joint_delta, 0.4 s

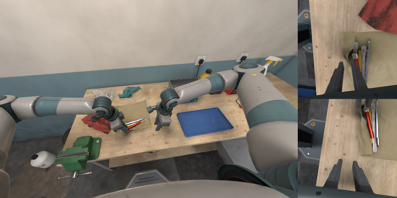R joints 84 37 -105 134 72 -71 8, 412 -102 995, -1 16 -99, 100 1 -1, 30. L joints 76 40 -100 129 -111 69 18, 432 96 972, -1 -23 -97, 96 27 -7, 21. Torso joints 854. Base. Head -8 48. Camera 134 -11 1577, 66 -9 -75, -14 -99 0

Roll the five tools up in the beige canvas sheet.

R501503502499503504495500 L472483480471463473503500 B500500500
